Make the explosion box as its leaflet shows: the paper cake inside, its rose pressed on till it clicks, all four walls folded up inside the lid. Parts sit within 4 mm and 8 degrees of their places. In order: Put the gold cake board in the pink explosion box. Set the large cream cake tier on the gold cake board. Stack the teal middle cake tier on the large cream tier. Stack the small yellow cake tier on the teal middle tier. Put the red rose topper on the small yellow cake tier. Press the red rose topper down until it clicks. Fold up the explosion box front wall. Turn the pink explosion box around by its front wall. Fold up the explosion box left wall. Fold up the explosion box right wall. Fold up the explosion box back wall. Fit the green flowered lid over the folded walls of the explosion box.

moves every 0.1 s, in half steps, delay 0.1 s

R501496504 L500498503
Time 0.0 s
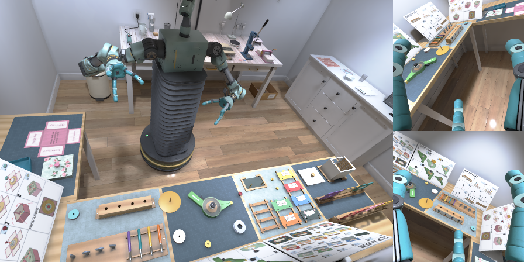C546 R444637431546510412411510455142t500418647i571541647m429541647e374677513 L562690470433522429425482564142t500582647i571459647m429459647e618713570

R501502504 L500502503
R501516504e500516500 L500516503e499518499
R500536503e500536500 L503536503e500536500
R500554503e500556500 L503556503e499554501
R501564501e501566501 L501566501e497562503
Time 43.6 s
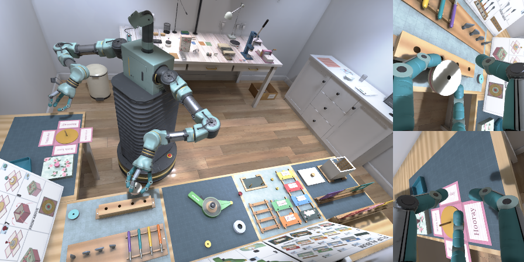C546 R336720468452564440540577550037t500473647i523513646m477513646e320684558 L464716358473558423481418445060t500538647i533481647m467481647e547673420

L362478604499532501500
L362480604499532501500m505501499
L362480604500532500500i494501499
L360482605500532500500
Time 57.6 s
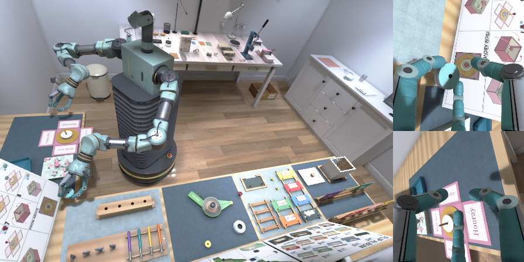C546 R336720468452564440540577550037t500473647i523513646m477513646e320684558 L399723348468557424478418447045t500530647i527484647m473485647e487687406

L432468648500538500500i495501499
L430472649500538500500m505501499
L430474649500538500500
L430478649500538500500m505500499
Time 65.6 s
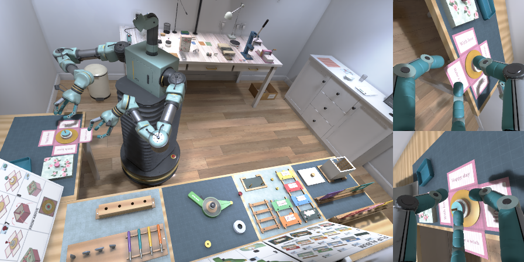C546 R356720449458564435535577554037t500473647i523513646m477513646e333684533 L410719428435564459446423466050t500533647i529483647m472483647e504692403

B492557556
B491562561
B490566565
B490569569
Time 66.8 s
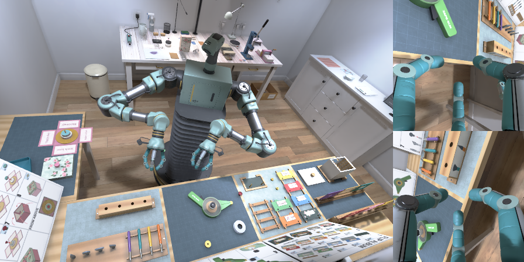C546 R498720383500564423500577564037t500473647i523513646m477513646e434684441 L555719394467564430473423442050t500533647i529483647m472483647e647692425

B494548547
B495541540
B496533533
B497524525
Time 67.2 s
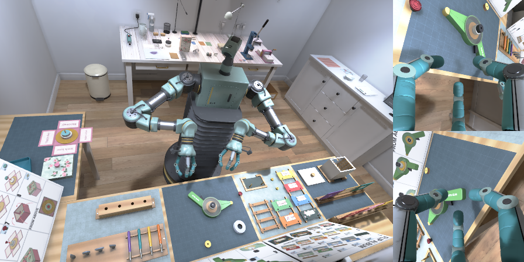C546 R531720380509564424492577563037t500473647i523513646m477513646e456684432 L587719398475564427480423439050t500533647i529483647m472483647e670692437

B498516516
B499508507
hold
hold
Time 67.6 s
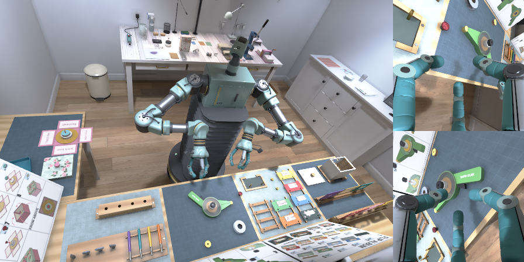C546 R546720381513564424489577563037t500473647i523513646m477513646e468684428 L601719402479564426483423439050t500533647i529483647m472483647e681692444

hold
hold
hold
hold
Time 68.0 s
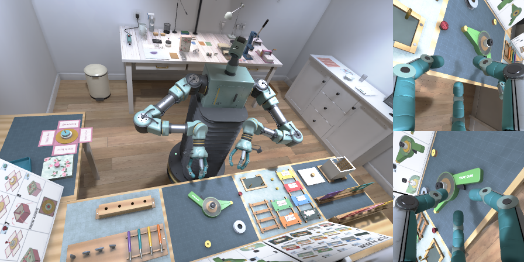C546 R545720380513564424489577563037t500473647i523513646m477513646e468684428 L600719401480564426483423438050t500533647i529483647m472483647e681692444

hold
hold
R511490501504500502500
R528482499510500502500
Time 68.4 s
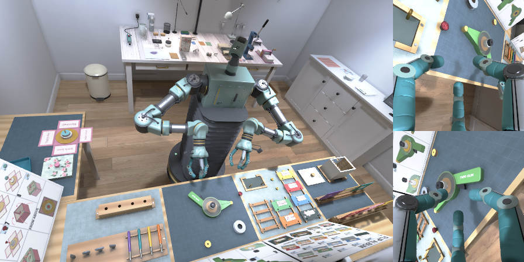C546 R545720380513564424489577563037t500473647i523513646m477513646e468684428 L600719401480564426483423438050t500533647i529483647m472483647e681692444

R556470493520502501500
R580462490530504503500
R608456486539504505500
R631454484546504507500
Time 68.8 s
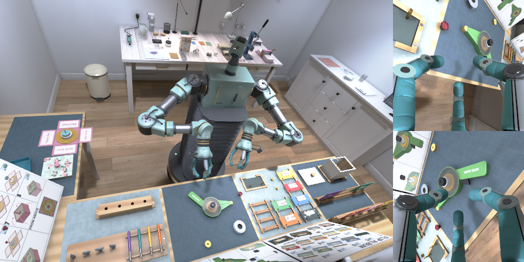C546 R553716379512572431489570571037t500473647i523513646m477513646e479678419 L600719401480564426483423438050t500533647i529483647m472483647e681692444

R645460482551504505500
R654470482554504505500
R655488484554506505500
R654504482554506505500
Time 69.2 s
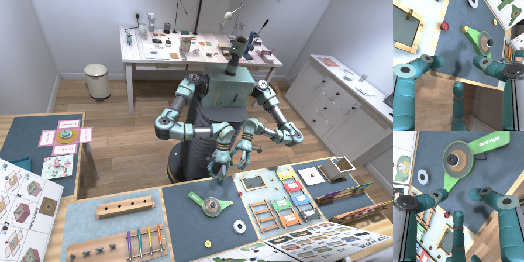C546 R575712376507588453489548587037t500473647i523513646m477513646e505667408 L600719401480564426483423438050t500533647i529483647m472483647e681692444

R647526483554506505500
R635542483551506505500
R615558485548506505500
R596566486542506505500
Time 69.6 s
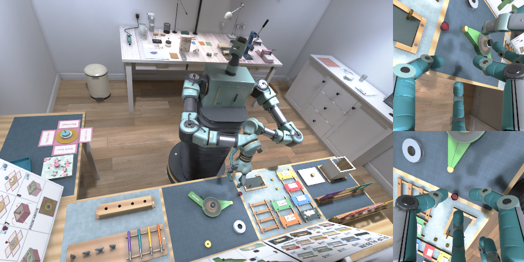C546 R595715374503597477491524597037t500473647i523513646m477513646e526665405 L600719401480564426483423438050t500533647i529483647m472483647e681692444

R567562491534504505500
R541550495524504503500
R520532498
R507516502506502500500
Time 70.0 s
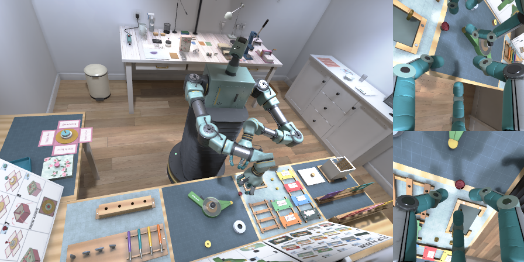C546 R608725372500600498493502600037t500473647i523513646m477513646e547670408 L600719401480564426483423438050t500533647i529483647m472483647e681692444

hold
hold
hold
hold
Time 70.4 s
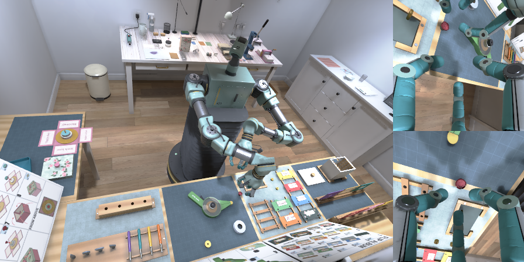C546 R610727372500600500494500600037t500473647i523513646m477513646e549671409 L600719401479564426483423439050t500533647i529483647m472483647e681692444

R496504501
R493514501
R490530501
R489542502t500502500i498499500m502499500
R489548502t500503499i497498499m504498499
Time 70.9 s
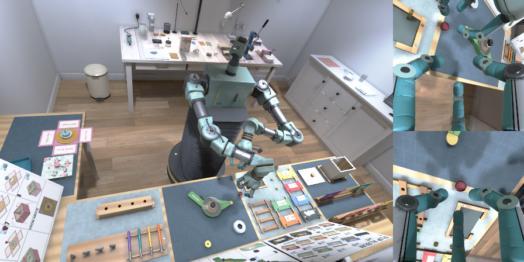C546 R609731372500600500494500600037t500474647i523513646m477513646e549674409 L600719401479564426483423438050t500533647i529483647m472483647e681692444

R490550504t500502500i498499500m502499500
R491544502t500503499i497499499m503499499
R494538503t500500501i500500501m499501501
R497528503
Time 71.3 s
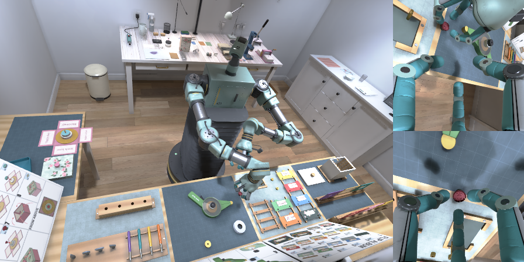C546 R608739372500600500494500600031t500477646i520512646m480512646e548679410 L600719401479564426483423438050t500533647i529483647m472483647e681692444

R497518503
R497510503
hold
hold
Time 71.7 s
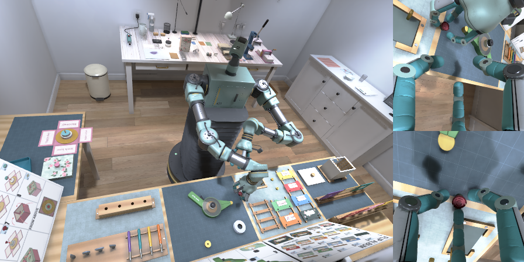C546 R608742372500600500494500600033t500476647i521512647m479512647e548681410 L600719401479564426483423438050t500533647i529483647m472483647e681692444

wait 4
R498494504
hold
hold
hold
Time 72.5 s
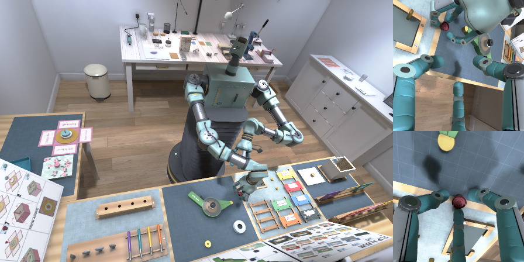C546 R608742372500600500494500600033t500476647i521512647m479512647e548681410 L600719401479564426483423438050t500533647i529483647m472483647e681692444

hold
Rt500506500i496497500m504497500
hold
Rt500506500i495497500m505497500
Rt500506500i495498500m505497500
Rt500506500i495498500m505497500
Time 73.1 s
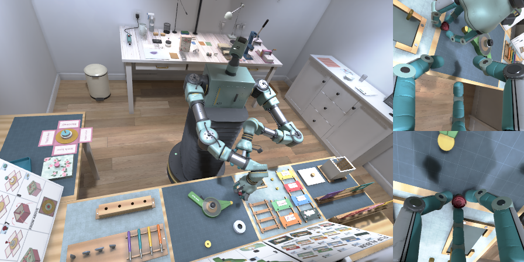C546 R608742372500600500494500600022t500482647i517509647m483510647e548680410 L600719401479564426483423438050t500533647i529483647m472483647e681692444

Rt500506500i495497500m505497500
Rt500503498i497498498m503499498
Rt500506497i493496496m507496496
Rt500509495i489494494m511494494
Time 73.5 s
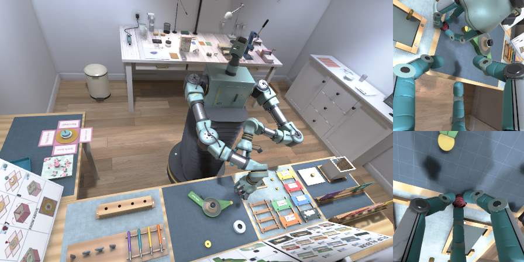C546 R608741372500600500494500600016t500486647i514508647m485508647e548680410 L600719401479564426483423438050t500533647i529483647m472483647e681692444

Ri489493494m512493494
hold
hold
Ri489494494
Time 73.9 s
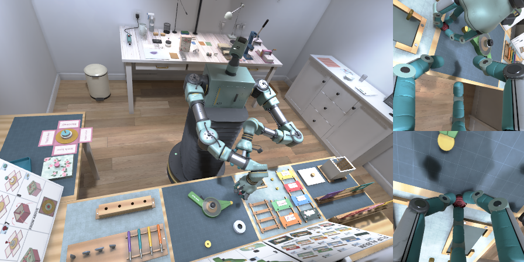C546 R608742372500600500494500600014t500486647i514508647m486508647e548680410 L600719401479564426483423438050t500533647i529483647m472483647e681692444

hold
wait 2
R497494503
R497488503500502500500
R496476501
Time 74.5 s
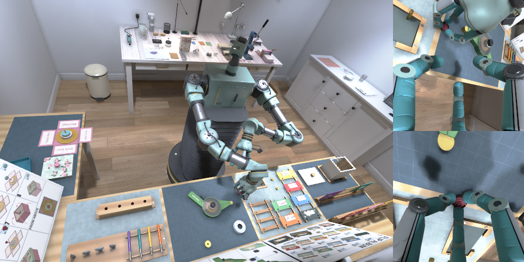C546 R608742372500600500494500600014t500486647i514508646m486508647e548680410 L600719401479564426483423438050t500533647i529483647m472483647e681692444

R492458500500504500500
R476440495500506500500
R454422491500510500500
R424416493500514500500
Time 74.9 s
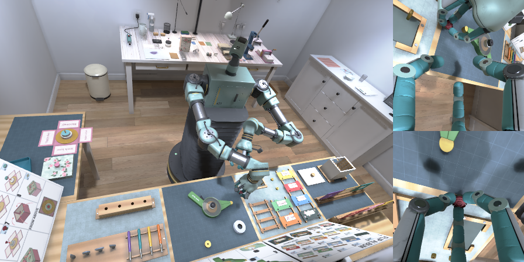C546 R607737372500600500495500600014t500486647i514508646m486508647e547678409 L600719401479564426483423438050t500533647i529483647m472483647e681692444

R391420499500518500500
R365434512500520500500
R346450529500524500500
R339466549500524500500
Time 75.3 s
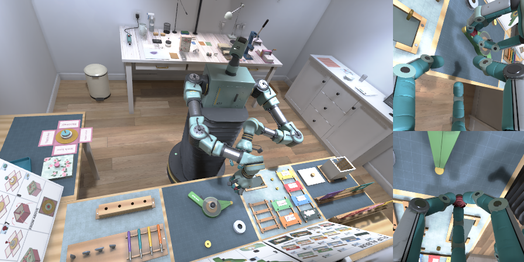C546 R593725371500600499504501600014t500486647i514508646m486508647e531670406 L600719401479564426483423439050t500533647i529483647m472483647e681692444

R338476568500526500500
R343484583503526500500
R347488596503526500500
R356490598503526500500
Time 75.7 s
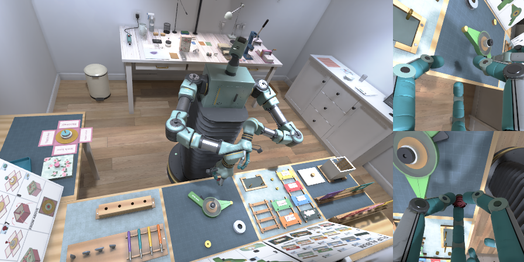C546 R568720379500600499517501598014t500486647i514508646m486508647e503666408 L600719401479564426483423438050t500533647i529483647m472483647e681692444

R372492594501524501500
R397494583501520501500
R425496566501514501500
R453496543
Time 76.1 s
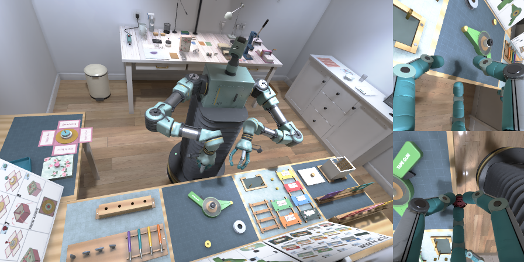C546 R547719393500600499530501595014t500486647i514508646m486508647e481664416 L600719401479564426483423439050t500533647i529483647m472483647e681692444

R475498526
hold
hold
hold
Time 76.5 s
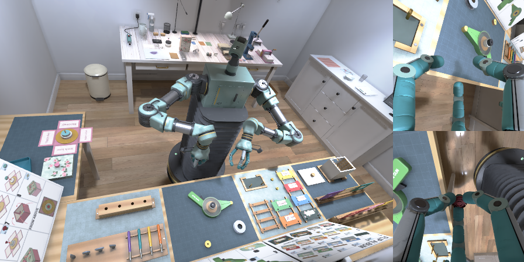C546 R541719399500600499533501594014t500486647i514508646m486508647e474663420 L600719401480564426483423438050t500533647i529483647m472483647e681692444

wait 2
R501496501500502500500
R504496502
hold
R504498502500500500500
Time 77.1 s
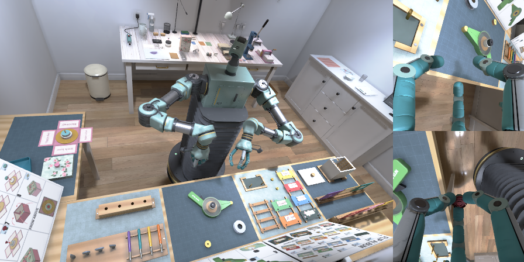C546 R541719399500600500534500594014t500486647i514508646m486508647e475663420 L600719401480564426483423438050t500533647i529483647m472483647e681692444

hold
hold
hold
B500496494
B501490485
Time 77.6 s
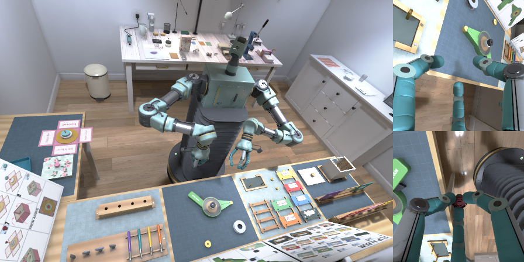C546 R541719399500600500534500594014t500486647i514508646m486508647e475663420 L600719401479564426483423438050t500533647i529483647m472483647e681692444

B501482473
B501474462
B501467452
B501461443
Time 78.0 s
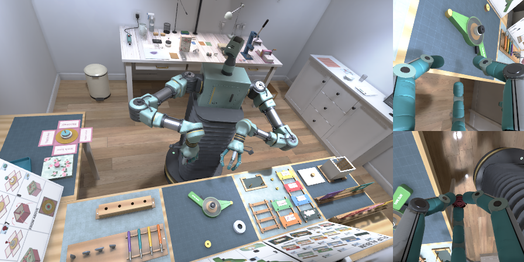C546 R519719401500600500544500590014t500486647i514508646m486508647e454663430 L577719397471564428477423441050t500533647i529483647m472483647e662692431

B501456435
B501451428
B501448424
B500446420
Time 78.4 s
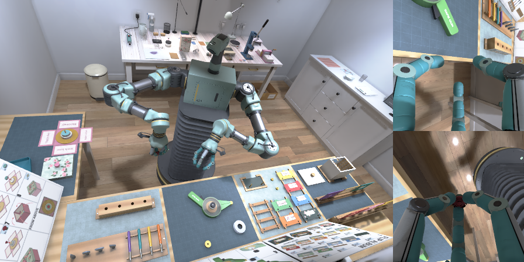C546 R483719410500600500559500581014t500486647i514508646m486508647e429663446 L540719396459564435467423446050t500533647i529483647m472483647e634692417

B500445419
Ri489495494m511493494 B500445418
B501446420
B500449423
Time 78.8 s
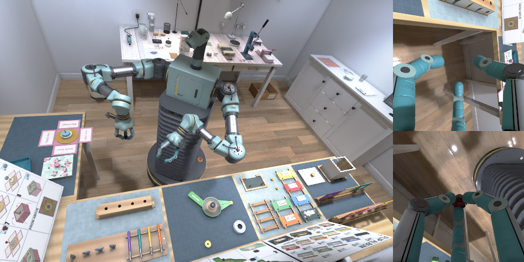C546 R432719436500600500578500562014t500486647i513508646m486508647e386663489 L483719407444564448453423457050t500533647i529483647m472483647e574692401

B501452428
B501456435
B501461443
B501467451
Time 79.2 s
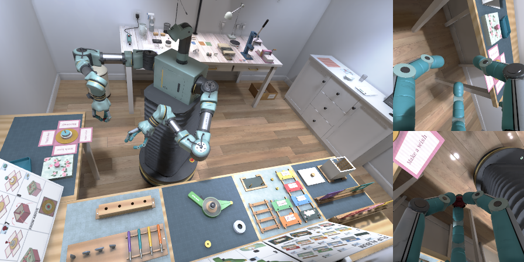C546 R403719459500600500588500548014t500486647i513508646m486508647e370663516 L448719423435564458446423465050t500533647i529483647m472483647e542692400

B501474461
B501481472
B500489483
hold
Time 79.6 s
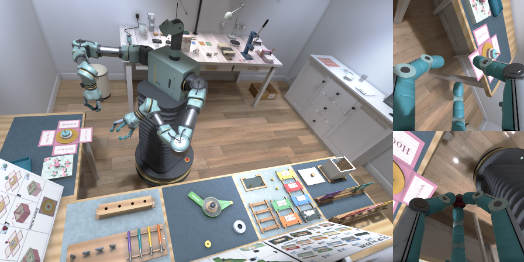C546 R388719476500600500592500538014t500486647i513508646m486508647e360663538 L429719435431564465443423471050t500533647i529483647m472483647e517692403

Rm512494494
hold
hold
hold
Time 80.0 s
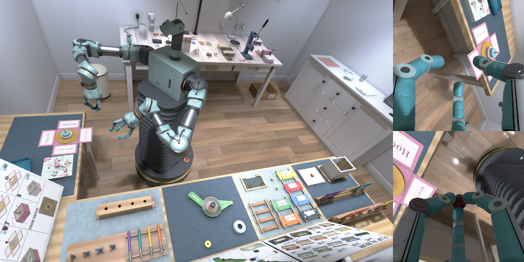C546 R388719476500600500593500538014t500486647i513508646m486508647e359663540 L429719435431564466443423471050t500533647i529483647m472483647e515692403

R498498504
hold
hold
hold
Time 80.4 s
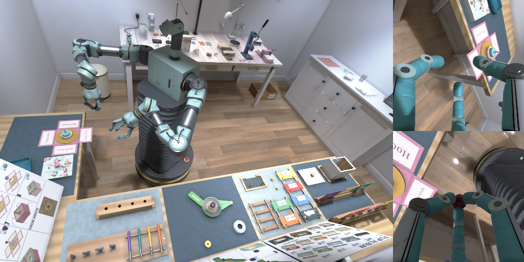C546 R388719477500600500593500538014t500486647i513508646m486508647e359663541 L429719435431564466443423472050t500533647i529483647m472483647e514692403

L514498495500496500500
L529498487500490500500
L547502468500480500500
L561508448499472501500
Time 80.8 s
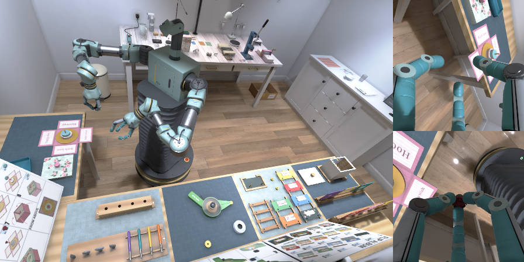C546 R388719477500600500593500538014t500486647i513508646m486508647e359663541 L432720433433564463444423469050t500533647i529483647m472483647e517692403

L575514419499462501500
L589518398499454501500
L602520386499450501500
L614518381499448501500
